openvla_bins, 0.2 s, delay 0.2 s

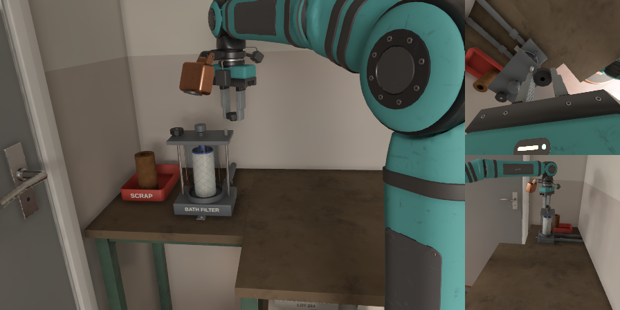R 3 -102 852, 4 94 35, 79 18 -58, 32. Camera 469, -4 -94 -35

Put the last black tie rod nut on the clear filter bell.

125 142 137 126 94 116 0
